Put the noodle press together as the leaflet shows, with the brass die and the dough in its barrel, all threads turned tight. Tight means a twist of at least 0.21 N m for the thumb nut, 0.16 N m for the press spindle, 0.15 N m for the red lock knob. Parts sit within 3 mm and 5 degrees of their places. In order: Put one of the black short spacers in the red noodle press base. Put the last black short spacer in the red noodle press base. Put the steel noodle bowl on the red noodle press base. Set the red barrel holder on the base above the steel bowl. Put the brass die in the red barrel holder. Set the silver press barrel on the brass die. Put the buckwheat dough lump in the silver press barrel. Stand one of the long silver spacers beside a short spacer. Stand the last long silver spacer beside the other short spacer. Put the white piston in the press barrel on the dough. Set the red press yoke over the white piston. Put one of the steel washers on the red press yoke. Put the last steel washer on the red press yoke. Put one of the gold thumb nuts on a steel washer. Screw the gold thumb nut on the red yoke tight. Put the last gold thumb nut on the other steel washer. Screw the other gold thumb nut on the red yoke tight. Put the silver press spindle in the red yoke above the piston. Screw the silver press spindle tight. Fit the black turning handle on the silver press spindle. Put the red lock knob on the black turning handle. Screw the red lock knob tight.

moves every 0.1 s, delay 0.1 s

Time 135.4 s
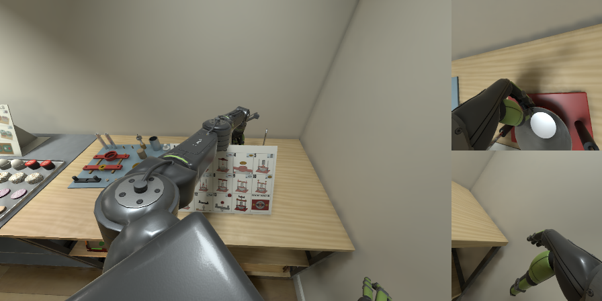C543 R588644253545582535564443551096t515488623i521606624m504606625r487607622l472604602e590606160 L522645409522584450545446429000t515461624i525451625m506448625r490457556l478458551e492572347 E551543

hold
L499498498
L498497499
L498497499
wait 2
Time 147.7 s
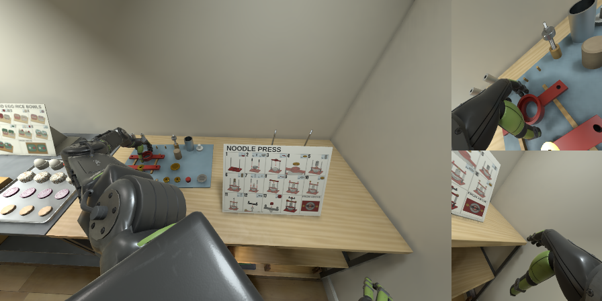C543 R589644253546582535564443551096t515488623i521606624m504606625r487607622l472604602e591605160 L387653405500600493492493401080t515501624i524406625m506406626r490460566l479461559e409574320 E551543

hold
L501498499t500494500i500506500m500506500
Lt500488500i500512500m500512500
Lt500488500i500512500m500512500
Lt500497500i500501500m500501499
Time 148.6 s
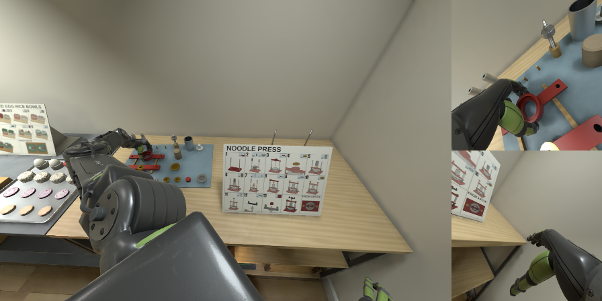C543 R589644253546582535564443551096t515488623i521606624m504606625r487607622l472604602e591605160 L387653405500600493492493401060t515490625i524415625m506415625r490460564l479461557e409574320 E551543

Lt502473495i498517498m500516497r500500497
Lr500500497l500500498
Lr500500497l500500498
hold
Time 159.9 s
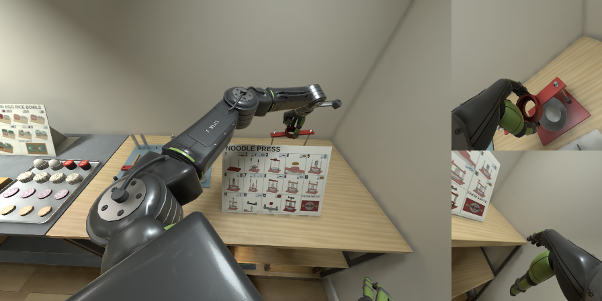C543 R588644253545582535564443551096t515488623i521606624m504606625r487607622l472604602e590606160 L579603395498599490492490401058t514490625i523417625m506417625r490457556l478458551e508547342 E551543

L501500497
L501499498
L501498500
L500498501
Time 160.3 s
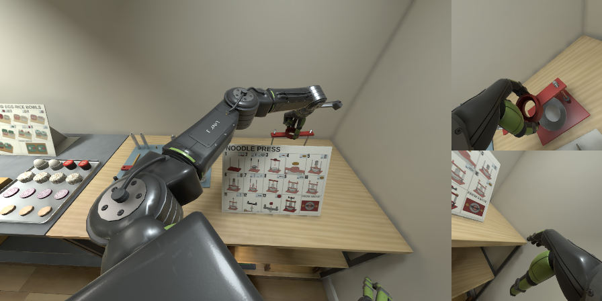C543 R588644253545582535564443551096t515488623i521606624m504606625r487607622l472604602e590606160 L580604395497599490492490401058t514490625i523417625m506417625r490457556l478458551e509547342 E551543

L499499501
L498499499
L497499498t504472495i499514499
L498499497
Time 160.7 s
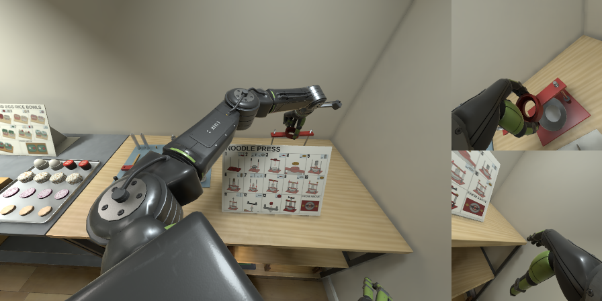C543 R588644253545582535564443551096t515488623i521606624m504606625r487607622l472604602e590606160 L579604395497599490492490401058t514490625i523417625m506417625r490457556l478458551e508547342 E551543

L500499498
L502499499
L502499499
L500498500
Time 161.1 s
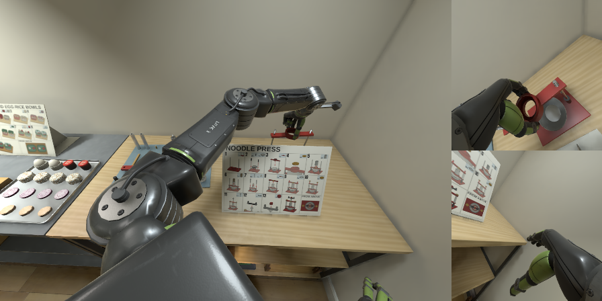C543 R588644253545582535564443551096t515488623i521606624m504606625r487607622l472604602e590606160 L580605395497599490492490401058t515490624i524417625m506417625r490457556l478458551e509548342 E551543

hold
L500495500
L499493499
hold
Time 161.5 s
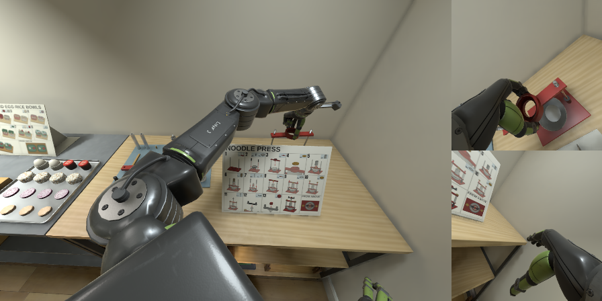C543 R588644253545582535564443551096t515488623i521606624m504606625r487607622l472604602e590606160 L579604395497599490492490401058t515490624i524417625m506417625r490457556l478458551e509547342 E551543

hold
hold
L500496498
L501496498500500501500
L501496499500501502500
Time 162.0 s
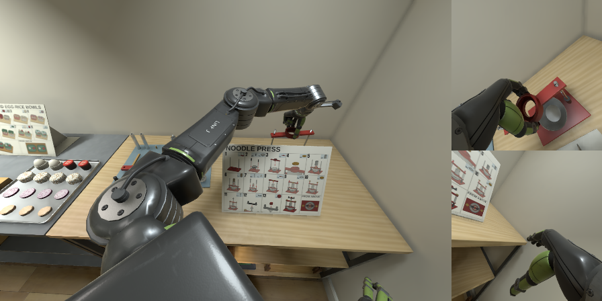C543 R588644253545582535564443551096t515488623i521606624m504606625r487607622l472604602e590606160 L580603395497599490492490401058t515490624i524417625m506417625r490457556l478458551e509547342 E551543

L501496499500500503500
L501496498
L501495498500500502500
hold
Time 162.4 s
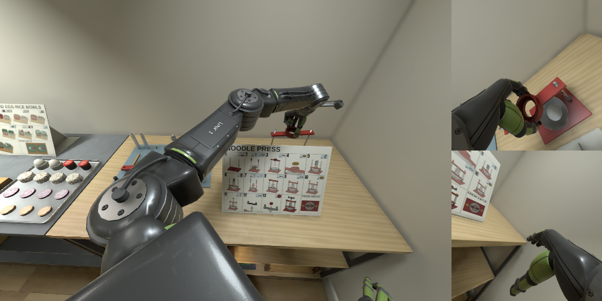C543 R588644253545582535564443551096t515488623i521606624m504606625r487607622l472604602e590606160 L580602395493599489492489401058t514490624i524417625m506416626r490457556l478458551e512547340 E551543

L500495498501500502500
L501493498
L500493499500500502500
L500494499
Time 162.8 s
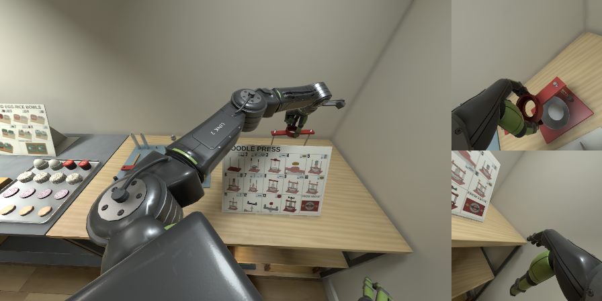C543 R588644253545582535564443551096t515488623i521606624m504606625r487607622l472604602e590606160 L580601395491599490492489401058t515490624i524417625m506416626r490457556l478458551e514547339 E551543

hold
hold
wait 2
L499497498500501500500
hold
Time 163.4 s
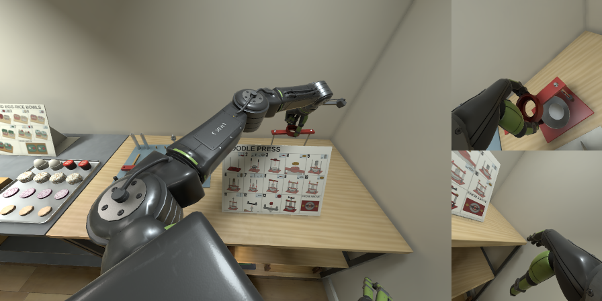C543 R588644253545582535564443551096t515488623i521606624m504606625r487607622l472604602e590606160 L580601395490599490491489401058t515490624i524417625m506416626r490457556l478458551e514547338 E551543

L499499498
L499500498
L500500498
L500500499
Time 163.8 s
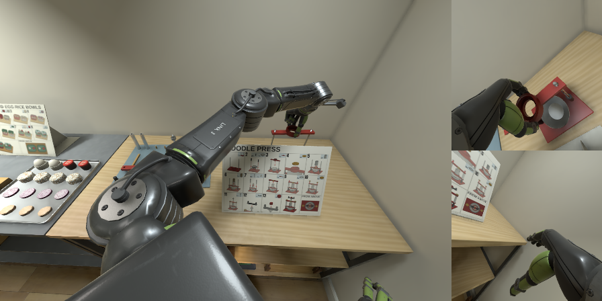C543 R588644253545582535564443551096t515488623i521606624m504606625r487607622l472604602e590606160 L580601395490599490491489401058t515490624i524417625m506416625r490457556l478458551e514547339 E551543

L500500500
L499500500
L498501499
L498501498
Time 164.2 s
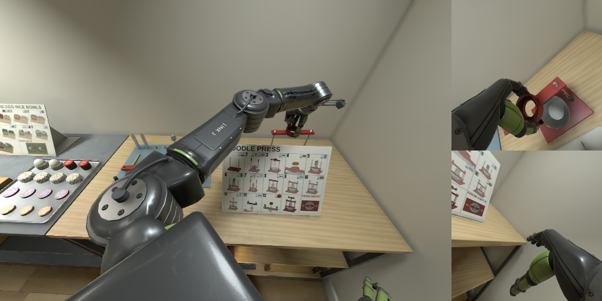C543 R588644253545582535564443551096t515488623i521606624m504606625r487607622l472604602e590606160 L580602395490599490491489401058t515490624i524417625m506417625r490457556l478458551e514547339 E551543

L499500497
L499500498
L500501499
L499501499
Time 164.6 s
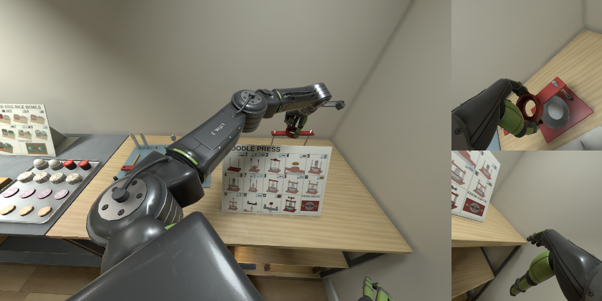C543 R588644253545582535564443551096t515488623i521606624m504606625r487607622l472604602e590606160 L580603395490599490492489401058t516490624i524417625m506417625r490457556l478458551e514548339 E551543

hold
hold
hold
L499507500e503501497
L499517500
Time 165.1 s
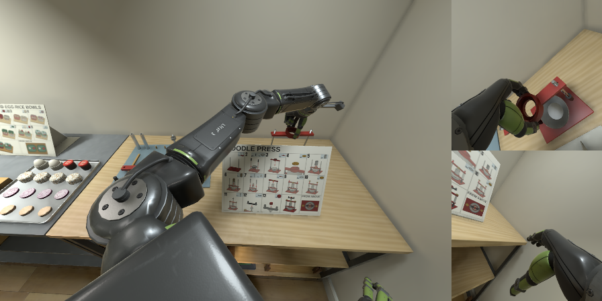C543 R588644253545582535564443551096t515488623i521606624m504606625r487607622l472604602e590605160 L580604395490599490491489401058t516490624i524417625m506417625r490457556l478458551e514548339 E551543

L499526499501499500500
L499532499
L499535499
L499535499500500500500
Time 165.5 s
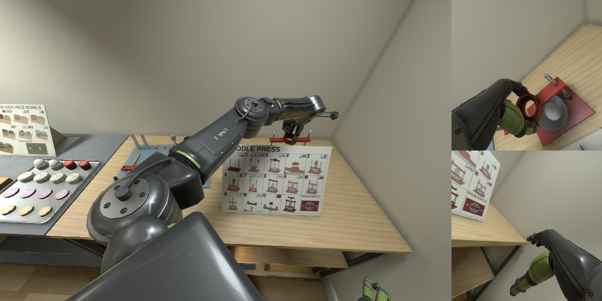C543 R588644253545582535564443551096t515488623i521606624m504606625r487607622l472604602e590606160 L580617395490599490492489401058t515490624i524417625m507417625r490457556l478458551e516555338 E551543

L498536499
L498534499
L499527499
L499518499
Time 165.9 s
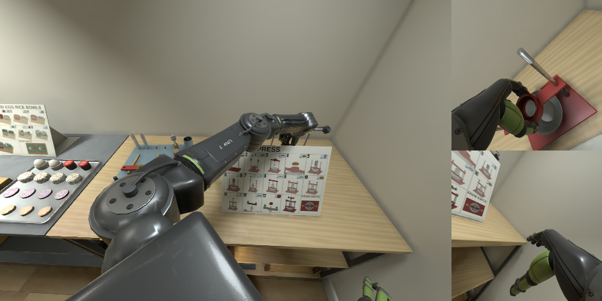C543 R588644253545582535564443551096t515488623i521606624m504606625r487607622l472604602e590606160 L580634395490599490492489401058t516490624i524417625m507417625r490457556l478458551e519565334 E551543

L498508498
L498501498
hold
hold
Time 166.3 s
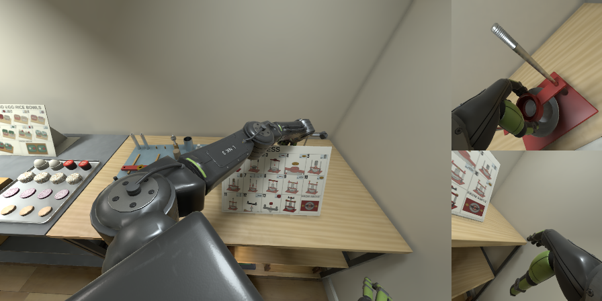C543 R588644253545582535564443551096t515488623i521606624m504606625r487607622l472604602e590606160 L580636395490599490492489401058t516490624i524417625m507417625r490457556l478458551e520567333 E551543

Lt501486499i499507500m500506499
Lt500501500i500501500m500501500
Lt500502500i500498500m500498500
Lt500503500i500496500m500496500
Lt500509500i500490500m500490500r500501502l500501501
Li499491500r500503503l501503503
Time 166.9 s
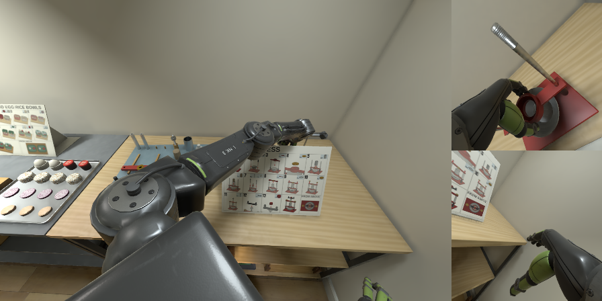C543 R588644253545582535564443551096t515488623i521606624m504606625r487607622l472604602e590606160 L579636395490599490492489401065t516494624i524413625m506413626r490458556l478458551e520567333 E551543

L499499499t500505500i499496500m500496500r500502506l501502505
Lt499500500r500501504
L498493499r500500503l500500502
L498480499i500501500r500500502l500500502
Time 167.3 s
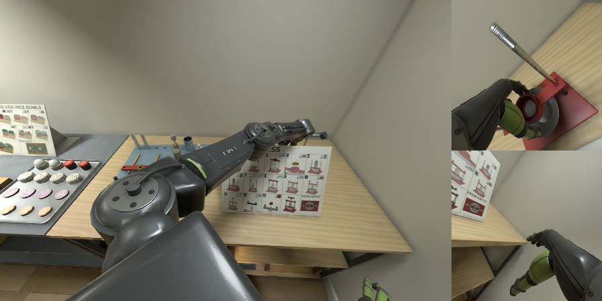C543 R588644253545582535564443551096t515488623i521606624m504606625r487607622l472604602e590606160 L580636395490599490492489401078t515500625i524407625m506407626r490460562l479461556e520567333 E551543

L498466499t500499500r500500502
L498455499r500500502e491470511
L498449499r500500502l501500502
L498447499r500500502
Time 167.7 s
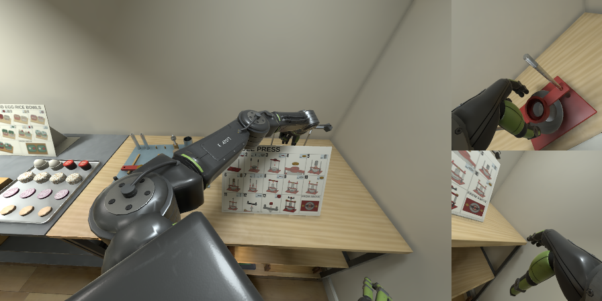C543 R588644253545582535564443551096t515488623i521606624m504606625r487607622l472604602e590606160 L579621395490599491492490401077t515499625i524408625m506407626r490460564l478461557e515554338 E551543

L490454499500502500500t500496500i500505500m500505500l500500502
L475466497500503499500l500500501
L461476497500504499500t500496500i500505500m500505500
L453481497500506499500i500501500m500501500
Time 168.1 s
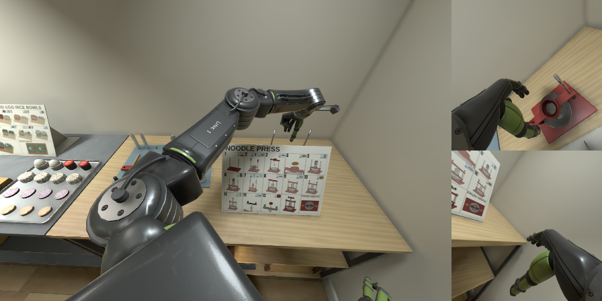C543 R588644253545582535564443551096t515488623i521606624m504606625r487607622l472604602e589606160 L572603394491599491489490401069t515496625i524412625m506411626r490460566l479461560e499544346 E551543

L450485496499507499500t500490500i500505500m500505499r500500499l500500499e440487516
L448489495499507499500t500499500i500501500m500501500r500499500l501500500e440491511
L447494495500507499500t500501500l500500501e441497507
L447499496500507499500t500503500r500500501l500500501
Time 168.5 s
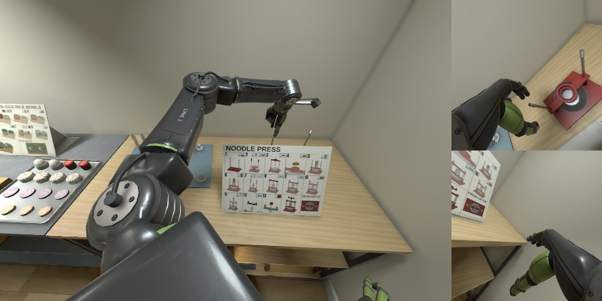C543 R588644253545582535564443551096t515488623i521606624m504606625r487607622l472604602e590606160 L548598393492599493478491403062t515492625i524415625m506414625r490459566l479461560e473540352 E551543

L448504496500507499500
L448509495500507499500
L449513495500506499500
L450516495500506499500
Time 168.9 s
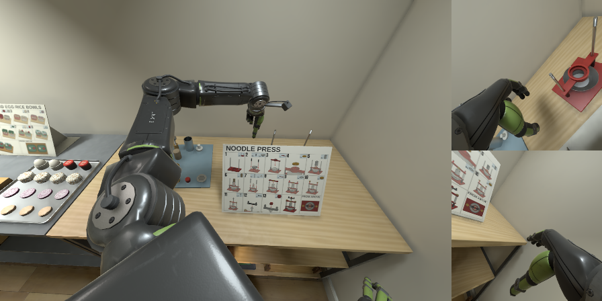C543 R588644253545582535564443551096t515488623i521606624m504606625r487607622l472604602e590606160 L529601392493600494469492405064t515493625i524414625m506414626r490460566l479461560e448545350 E551543

L451518495500507499500
L452519496501507499500
L453520496501506499500
L452520495500506499500
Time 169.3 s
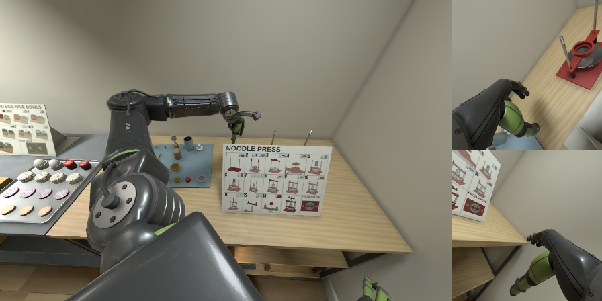C543 R588644253545582535564443551096t515488623i521606624m504606625r487607622l472604602e591606160 L508610391494600496459494409064t515493625i524414625m506414626r490460566l479461560e427553341 E551543

L452520495500506499500
L452520496501506499500e465517468
L452520495501507499500
L453519495501507498500
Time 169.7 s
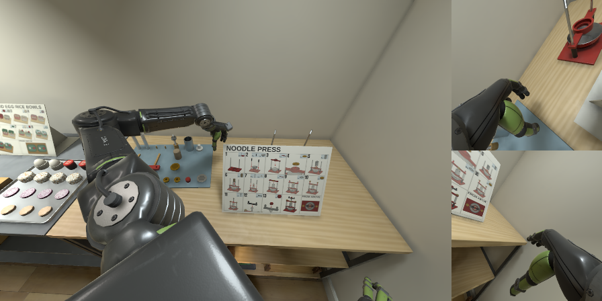C543 R588644253545582535564443551096t515488623i521606624m504606625r487607622l472604602e591606160 L487619389496600497451495413064t515493625i524414625m506414626r490460566l479461560e411560327 E551543

L452520496500506499500
L452520496500506499500e480509470
L452520497501506499500e482509470
L452520497501506499500e486507474
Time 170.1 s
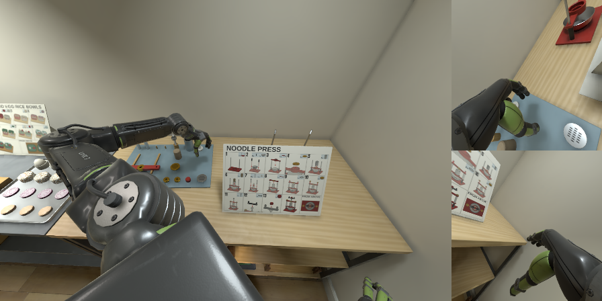C543 R588644253546582535564443551096t515488623i521606624m504606625r487607622l472604602e591606160 L464630388498600498441497419064t515493625i524414625m506414626r490460566l479461560e402564314 E551543

L452520496501506499500e489507477
L452520496501507499500e491512477
L453520496501507499500
L455519497501506500500
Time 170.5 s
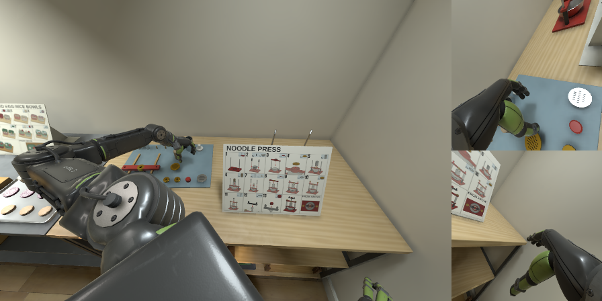C543 R588644253546582535564443551096t515488623i521606624m504606625r487607622l472604602e591606161 L446638387500600499434499425064t515493625i524414625m506414626r490460566l479461560e398568304 E551543

L461518497501505500500
L476516498501504500500
L489514499
L497507499
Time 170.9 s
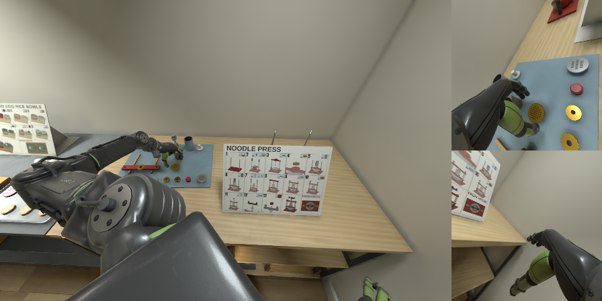C543 R588644253546582535564443551096t515488623i521606624m504606625r487607622l472604602e591606161 L432646386501600500429501429064t515493625i524414625m506414626r490460566l479461560e399575301 E551543

L500501499
hold
hold
hold
L501499500
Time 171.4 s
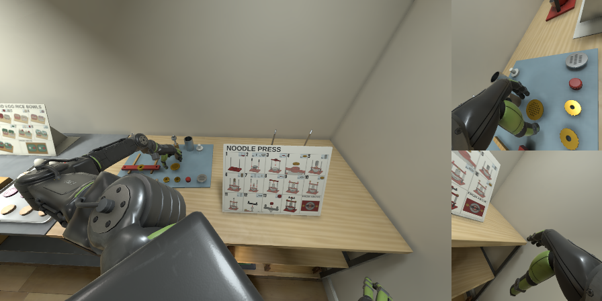C543 R588644253546582535564443551096t515488623i521606624m504606625r487607622l472604602e591605161 L431647386501600500429501429064t515493625i524414625m506414626r490460566l479461560e398575301 E551543

L502499500
L503499500
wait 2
L501500500
L501506501499500500500
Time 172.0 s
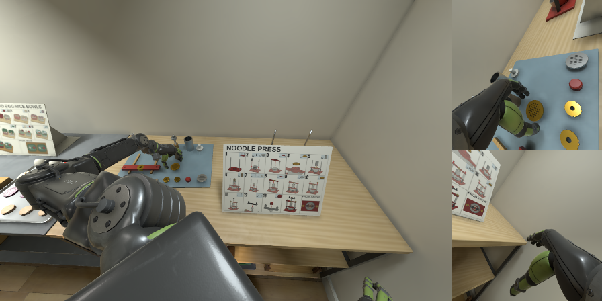C543 R588644253546582535564443551096t515488623i521606624m504606625r487607622l472604602e591606161 L432648386501600500429501429064t515493625i524414625m506414626r490460566l479461560e399575302 E551543

L501513501499501501500
L502514500
L501512500
L501506500
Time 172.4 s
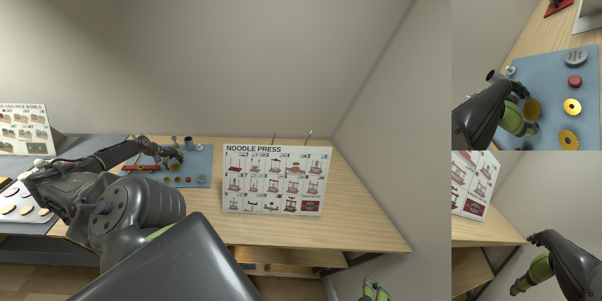C543 R588644253546582535564443551096t515488623i521606624m504606625r487607622l472604602e591606160 L432654386500600499429499430064t515493625i524414625m506414626r490460566l479461560e400577303 E551543

hold
hold
Lt500495500i500506500m500506500
Lt500489500i500512500m500512500
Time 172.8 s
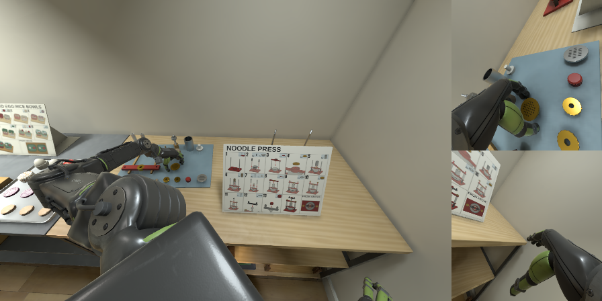C543 R588644253546582535564443551096t515488623i521606624m504606625r487607622l472604602e591606161 L432654386500600499429500430061t515492625i524416625m506415626r490460566l479461560e400578304 E551543

Lt500489500i500511500m500512500
Lt500496500i500505500m500506500
Lt500499500i500501500m500501500
Lt500494499i500502500m500502499r500500498l500500498
Lt501489498i499504499m500504498r500500497l501500497
Lt501489498i499505499r500500497
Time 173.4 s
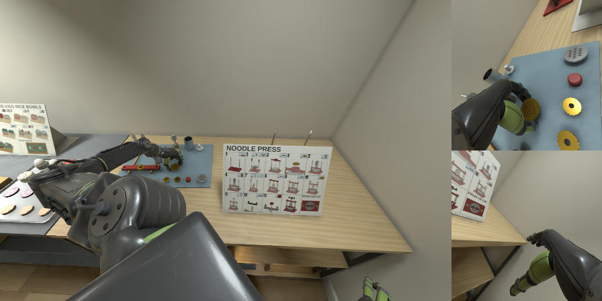C543 R588644253546582535564443551096t515488623i521606624m504606625r487607622l472604602e591606161 L432654386500600499429500430047t515485625i524423626m506424626r490460565l479461559e400578304 E551543

Lt501488498i499508499m500507498r500500497l501499497
Lr500500497
Lr500500497l500500498
Lm500506499r500500497l500500498
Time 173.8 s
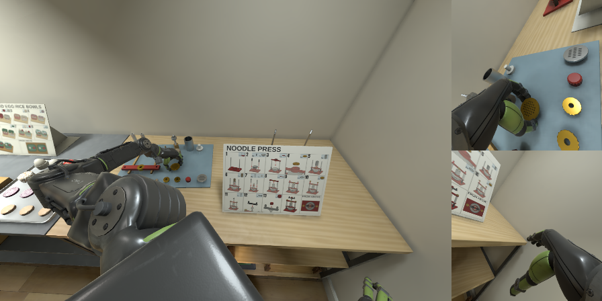C543 R588644253546582535564443551096t515488623i521606624m504606625r487607622l472604602e591606160 L432654386500600499429500430045t515485624i523424625m506424625r490460561l479460555e400578304 E551543

hold
L501497499r500499497l500499498
L503487499
L508476500500499500500
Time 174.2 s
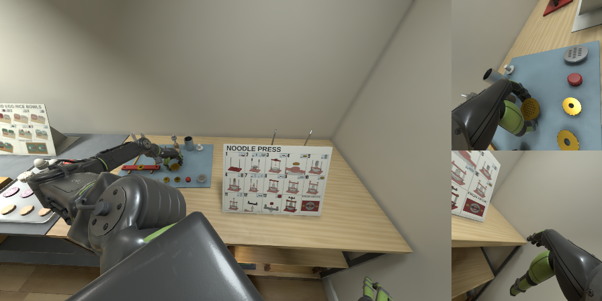C543 R588644253546582535564443551096t515488623i521606624m504606625r487607622l472604602e591605160 L432652386500600499429500430045t515485624i523424625m506425625r490459558l479460553e400576303 E551543

L523471501500498500500r499499499l500499498
L538471502500496500500e498481507
L546472502500496499500e501482512
L548474502500496499500t500488499r500499499e504481517
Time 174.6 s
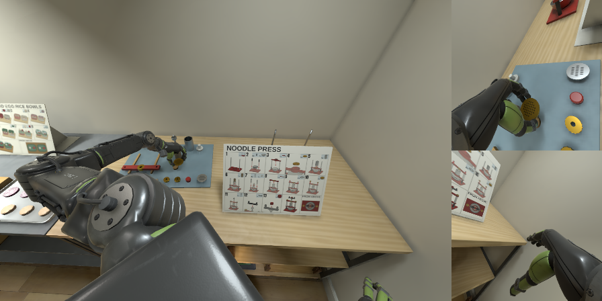C543 R588644253546582535564443551096t515488623i521606624m504606625r487607622l472604602e591605161 L443642387500600499432500427045t515485624i523424625m506425625r490458557l478459551e399568306 E551543

L549475503500495500500e507485520
L549475503499495500500
L548475502499495499500
L548475502500495499500
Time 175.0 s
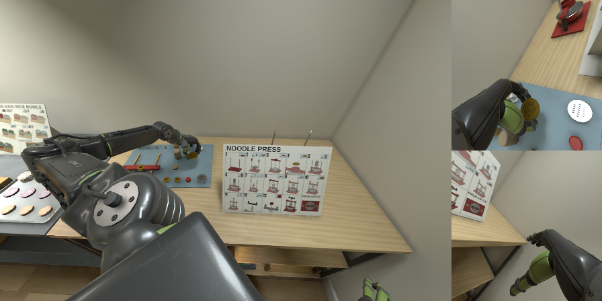C543 R588644253546582535564443551096t515488623i521606624m504606625r487607622l472604602e591606160 L464631388500600499437499422045t515485624i523425625m506425625r490458556l478459551e403562315 E551543

L548474502500495500500
L547474502500495500500
L548474502500495500500
L548475502500495500500
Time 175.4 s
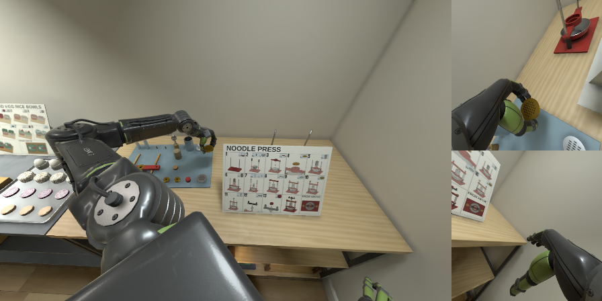C543 R588644253546582535564443551096t515488623i521606624m504606625r487607622l472604602e591606160 L484620389500600499443499418045t515485624i523425625m506425625r490458556l478459551e411559327 E551543

L548475502500496500500
L547474502501496500500
L547474502501495500500
L547475502500495500500
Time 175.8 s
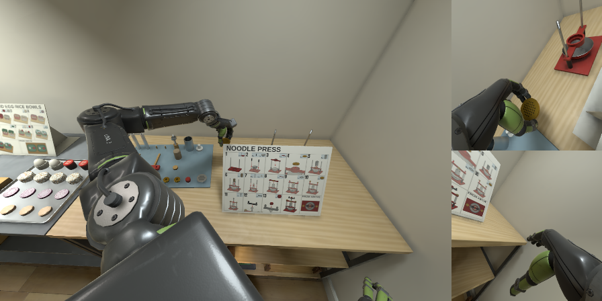C543 R588644253546582535564443551096t515488623i521606624m504606625r487607622l472604602e591606160 L504610390500600500449500414045t515485624i523425625m506425625r490458556l478459551e425554339 E551543

L547475502500495500500e542482523
L547475502500495500500
L547475502501495500500
L548478501501495500500
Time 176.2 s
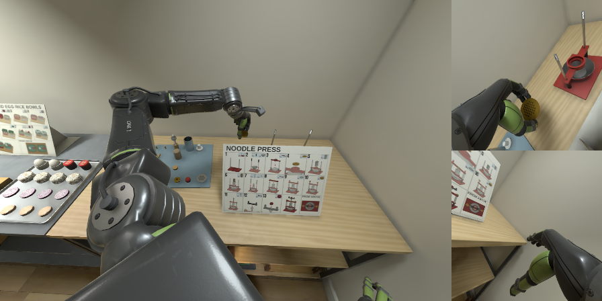C543 R588644253545582535564443551096t515488623i521606624m504606625r487607622l472604602e590606160 L528598392500600500457500410045t515485624i523425625m506425625r490458556l478459551e444546348 E551543

L549480502501496500500
L550482502500496500500
L550486501500495500500e554485504
L551489501501495500500e555488500
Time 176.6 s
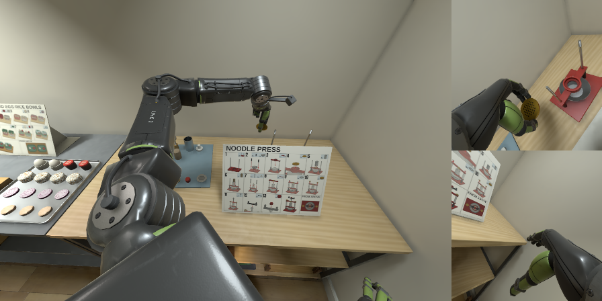C543 R588644253545582535564443551096t515488623i521606624m504606625r487607622l472604602e590606160 L547592393500600500462499407045t515485624i523425625m506425625r490458556l478459551e466540352 E551543

L552492502501495500500e557493496
L551497502501495500500e558497492
L550503502501495499500
L545511501501496499500
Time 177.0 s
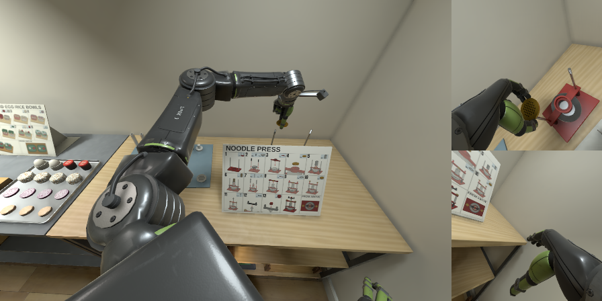C543 R588644253545582535564443551096t515488623i521606624m504606625r487607622l472604602e590606160 L569589395499600500470500405045t515485624i523425625m506425625r490458556l478459551e491538348 E551543

L529528501501497500500
L512543501
L501551501t502487498i500506499r500499500
L498552500e505524499
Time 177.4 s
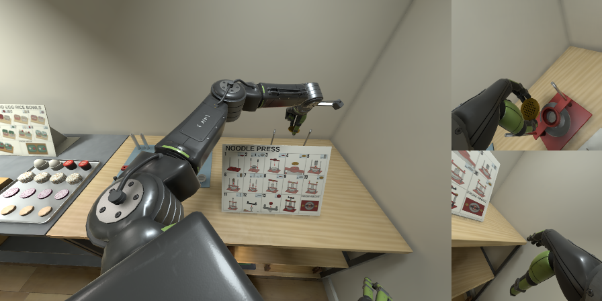C543 R588644253545582535564443551096t515488623i521606624m504606625r487607622l472604602e589606160 L580604395499600500473500404045t515485624i523425625m506425625r490458556l478459551e501548346 E551543

L498549499e507522498
L499544499e507522496
L499534499
L499523499
